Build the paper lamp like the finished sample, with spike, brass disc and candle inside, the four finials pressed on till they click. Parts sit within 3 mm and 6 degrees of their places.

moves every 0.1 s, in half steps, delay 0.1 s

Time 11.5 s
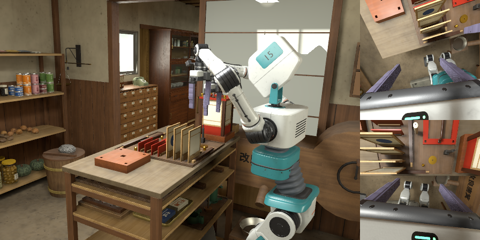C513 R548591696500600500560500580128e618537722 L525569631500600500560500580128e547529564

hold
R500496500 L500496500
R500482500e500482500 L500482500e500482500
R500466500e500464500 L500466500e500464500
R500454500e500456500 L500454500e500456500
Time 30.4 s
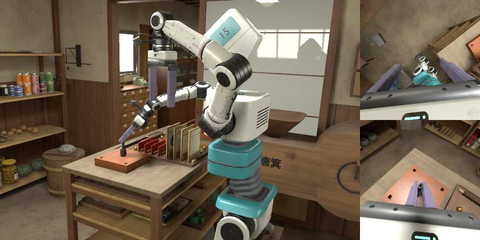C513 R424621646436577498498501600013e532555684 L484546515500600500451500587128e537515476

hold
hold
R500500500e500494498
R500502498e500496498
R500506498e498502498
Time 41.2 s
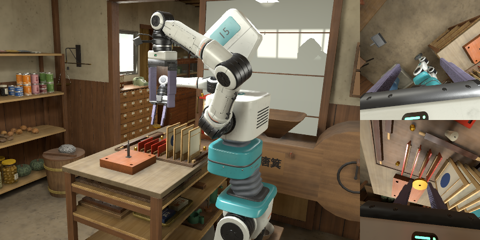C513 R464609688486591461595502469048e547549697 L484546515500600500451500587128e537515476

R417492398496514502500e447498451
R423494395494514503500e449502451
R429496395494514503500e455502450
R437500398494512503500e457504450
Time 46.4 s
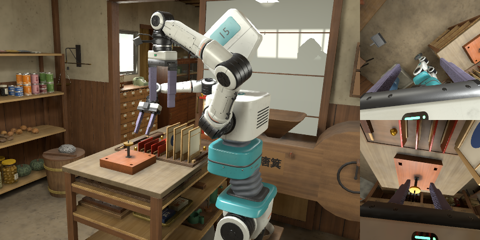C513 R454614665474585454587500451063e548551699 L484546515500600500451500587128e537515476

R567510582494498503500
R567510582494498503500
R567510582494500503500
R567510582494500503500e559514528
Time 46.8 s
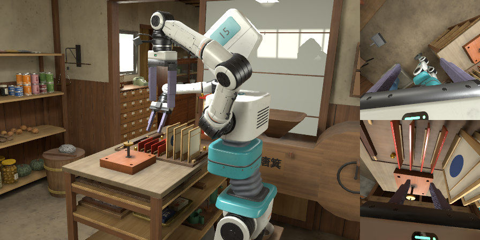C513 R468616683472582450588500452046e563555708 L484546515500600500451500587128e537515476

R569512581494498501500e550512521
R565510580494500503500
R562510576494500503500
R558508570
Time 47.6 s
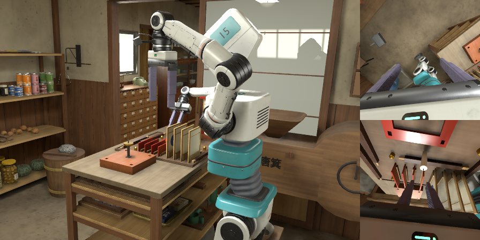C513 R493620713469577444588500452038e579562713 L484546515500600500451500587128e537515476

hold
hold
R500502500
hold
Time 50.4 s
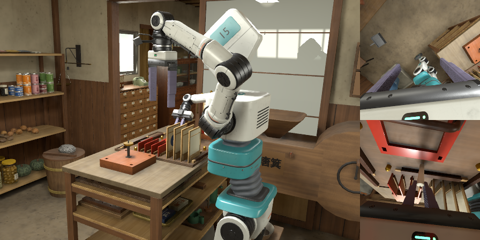C513 R495631716469576443588500452022e578566713 L484546515500600500451500587128e537515476

R489438487
R477426472e496462496
R463426454
R451434439
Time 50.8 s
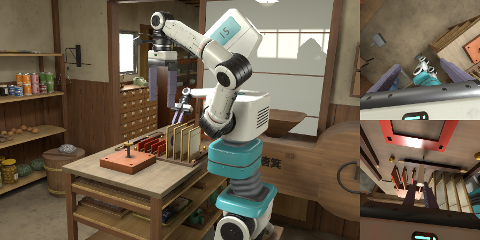C513 R491617712469577444588500452022e577559713 L484546515500600500451500587128e537515476

R442448430
R438456424
R435464420e460476484
R435468420e454474481
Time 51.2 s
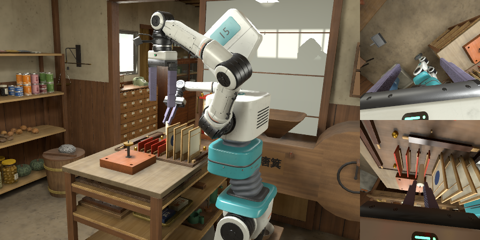C513 R479606696470577443588500452022e569553710 L484546515500600500451500587128e537515476

R435472420
R435476418
R433476418
R433476420
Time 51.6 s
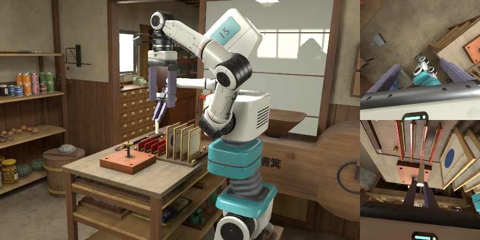C513 R465600678470577443588499452022e558550704 L484546515500600500451500587128e537515476

R433476420
R435478418500502500500
R433480418
R433482420
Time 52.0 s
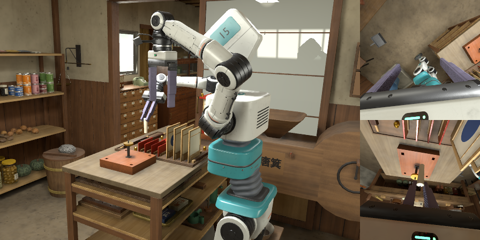C513 R450595660470577444588499452022e544548694 L484546515500600500451500587128e537515476

R438488426
R445496433
R456506444
R465516457
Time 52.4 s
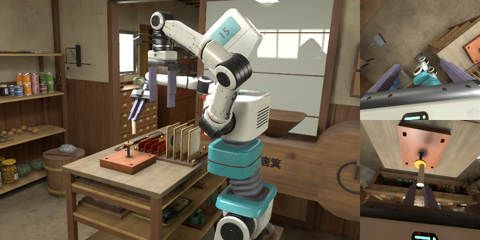C513 R437593644470577443588499452022e532549681 L484546515500600500451500587128e537515476

R480524478
R493526493
R500518500
hold
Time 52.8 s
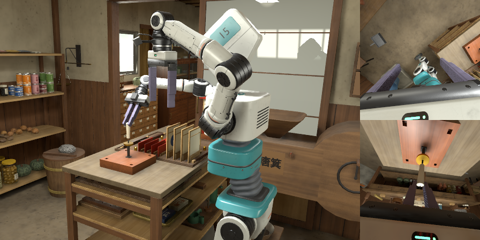C513 R434598639469577443588499452022e529552679 L484546515500600500451500587128e537515476

hold
hold
R500500500
R500504500
R500506500
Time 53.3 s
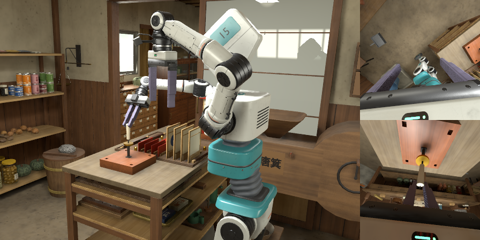C513 R434599639469577444587499452022e529552679 L484546515500600500451500587128e537515476

R500510500
R500510500
R500510500
R500510500e504498502
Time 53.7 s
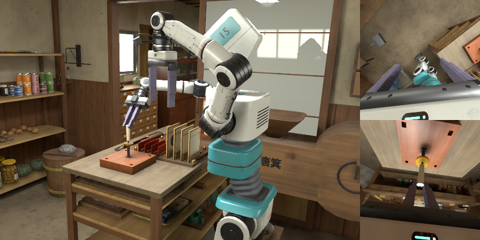C513 R434601639469577444587499452022e529553680 L484546515500600500451500587128e537515476

R500512500
R500510500
R500512500
R500508500
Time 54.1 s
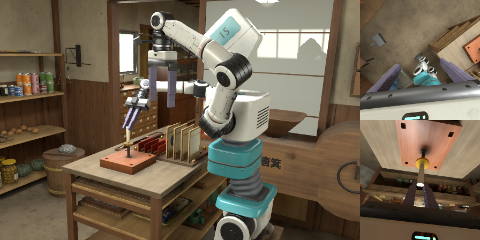C513 R434603639469577444588499452022e529554680 L484546515500600500451500587128e537515476

hold
hold
R500500500500500500516
hold
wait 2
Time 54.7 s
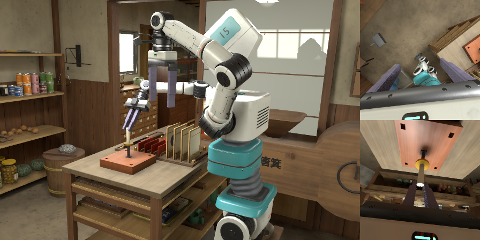C513 R434604639469577444588499452022e529554680 L484546515500600500451500587128e537515476

hold
hold
R502496500
R504478502
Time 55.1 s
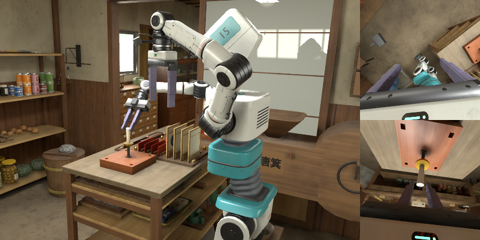C513 R434604639469577443588499452038e530554680 L484546515500600500451500587128e537515476

R511458507502498500500
R536454522506492501500
R564458540510484501500
R582470552512480499500e549466547
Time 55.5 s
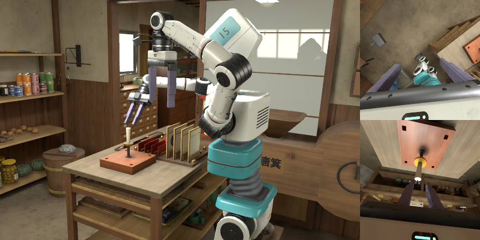C513 R441595644472579445590502457038e535548685 L484547515500600500451500587128e537515476

R588482553512476497500e553470543
R590488555512476497500
R592490557512476497500
R592492557512474497500
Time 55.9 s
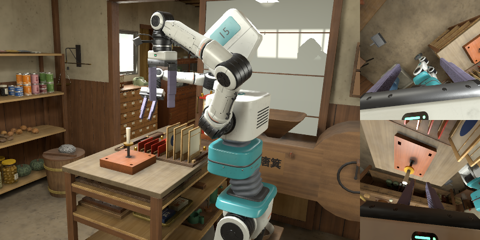C513 R461591656482584449596504473038e548543696 L484547515500600500451500587128e537515476

R592494555512474497500
R592494557510474497500e555490530
R590494557510474497500e555490526
R588500553510476495500e549496523
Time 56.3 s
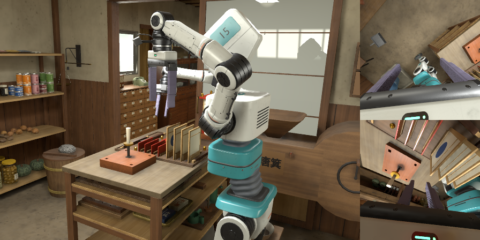C513 R481590669492588453600505492038e560542703 L484546515500600500451500587128e537515476

R582504550508476495500e544502522
R569510543506478495500e538502516
R556516534504484496500e531504513
R541524524504490496500e523512512
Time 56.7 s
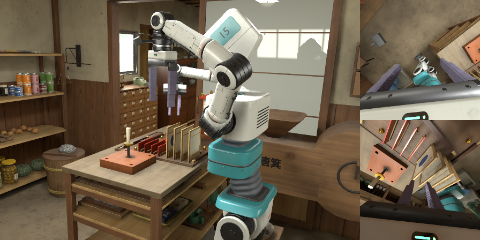C513 R496592678501590457600502508038e570542707 L484547515500600500451500587128e537515476

R524526514502492498500
R511518507
hold
hold
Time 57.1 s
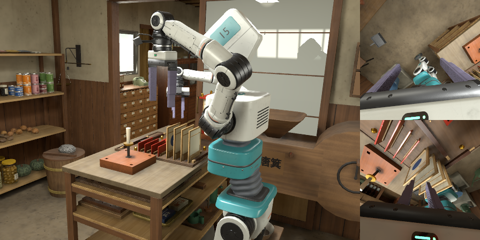C513 R500595680503591458599501511038e572544708 L484546515500600500451500587128e537515476

hold
B500500502
B500500508
B500500517
B500500526
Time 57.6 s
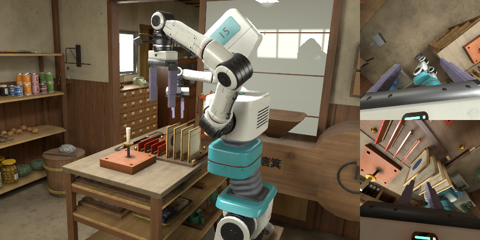C513 R498595679504591458599501513038e568544708 L486546514500600500449500586128e540515475

R498500498 L500500498 B499500535
B499500543
L502500498 B500500551
R500500498 B500500558
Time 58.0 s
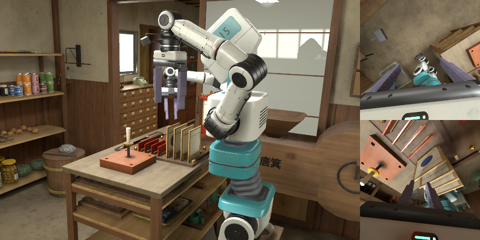C513 R487595669509591459597501524038e552544706 L494546504500600500440500580128e554515471

B499500564
R500500498 B499500569
B499500573
B499500576
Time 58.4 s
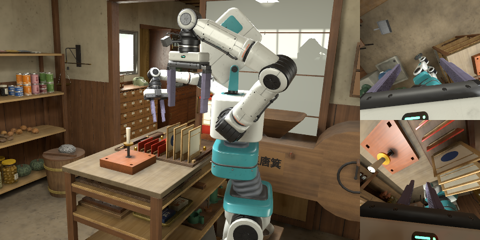C513 R471595650517591461590501543038e526544699 L511546489500600500425500566128e577515469

L500500500 B499500579
B500500581
B500500581
L500500500 B499500580
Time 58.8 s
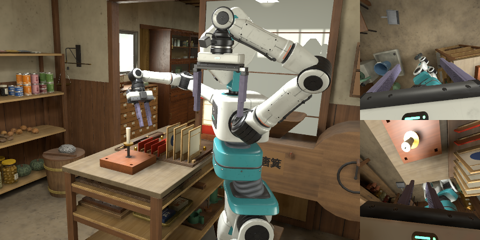C513 R457595623526591467577501564038e498544683 L535546477500600500411500546128e604515473

B499500579
B499500576
B499500572
B499500567
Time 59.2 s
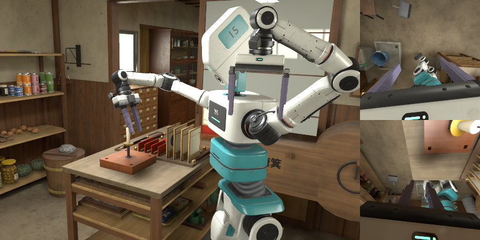C513 R450595594533591474560501580038e477544663 L560546470500600500403500524128e628515483

B500500562
B500500556
B499500549
B499500541
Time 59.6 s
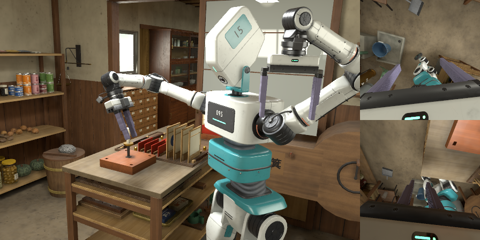C513 R450595571538591480544501590038e464544645 L581546469500600500400500505128e644515494

R500500502 B500500533
R498500502 L498500500 B500500525
B500500516
L498500500
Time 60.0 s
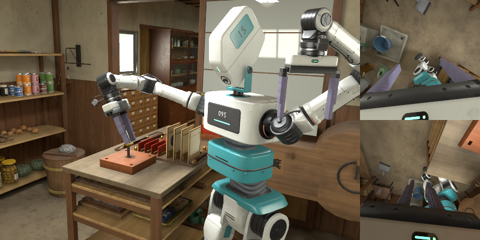C513 R451595559539591484536501593038e459544636 L591547470500600500400500496128e651515500

R500500502
hold
hold
hold
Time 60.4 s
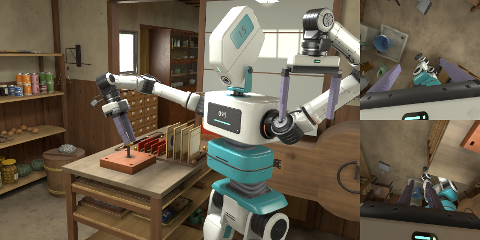C513 R451595559539591484535501594038e459544636 L591546471500600500400500496128e650515500

R484510520500496502495
R466520542500490504500
R452530561501486506500
R444536576501482508496
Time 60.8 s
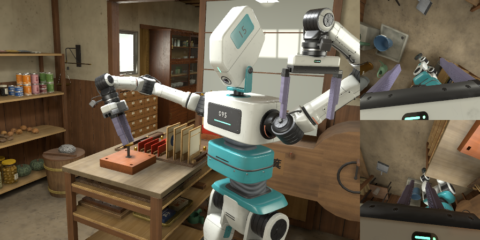C513 R446598565538591486531502595033e459547639 L591546471500600500400500496128e650515500

R435540591503480510500e503516532
R432544602503478510500e505516534
R435544607505476508500e505514528
R439544611507474507500
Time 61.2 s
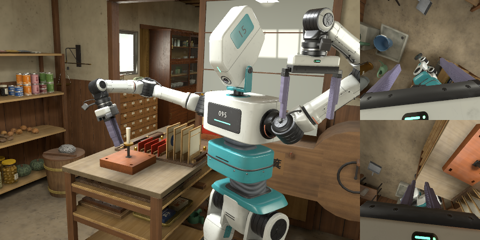C513 R432608585534594493515502599029e460551646 L591547471500600500400500496128e650515500

R441542611507472507500
R445542612507472505500
R450542616507474505500
R454540619508474503500e506508517
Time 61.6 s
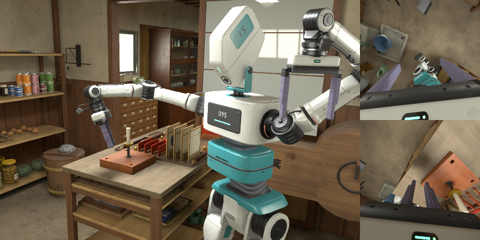C513 R420617610531595503495498600029e461555652 L591546471500600500400500496128e650515500

R458538621510472501500
R462536621510470501500
R473536623512470499500
R481534627512470497500
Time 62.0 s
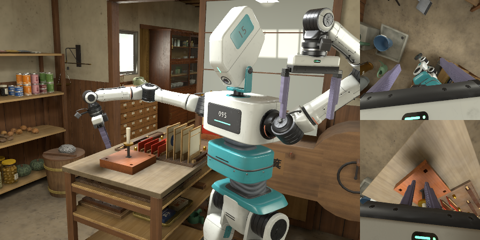C513 R411625637529594516475492596029e462558655 L591547470500600500400500496128e650515500

R493532629514470495500
R505528630513470493500e513510533
R515526629513470491500e516506537
R522522630515470488500
